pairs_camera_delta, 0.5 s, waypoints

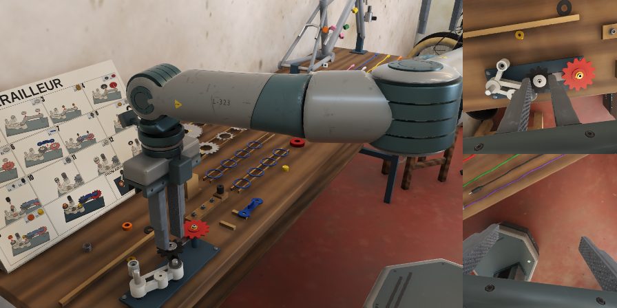R 713 -435 1514, 0 89 46, 93 -17 33, 128. L -106 140 750, 0 89 46, 56 -38 74, 28. Base. Camera 1323, 0 -89 -46

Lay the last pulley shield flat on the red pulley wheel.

L: position x=+0 y=-41 z=-22 | base forward=+0 left=+0 turn_left=+0.0
